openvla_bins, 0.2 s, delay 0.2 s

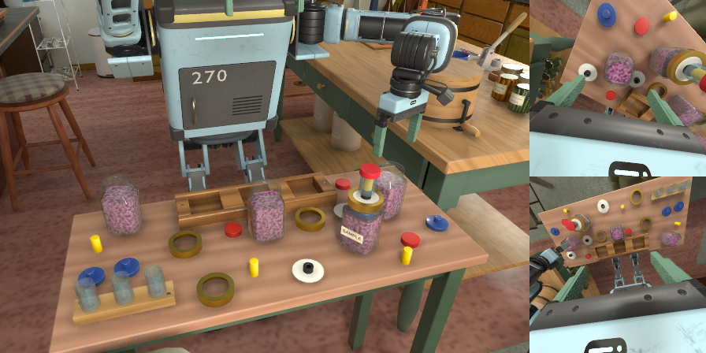R 0 -283 671, 0 84 54, -96 15 -23, 110. L 298 -76 928, 0 85 53, -80 31 -50, 110. Base. Camera 627, 0 -84 -54

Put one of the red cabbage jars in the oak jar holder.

128 150 144 128 128 128 216 128 128 128 128 128 128 255 128 128 128
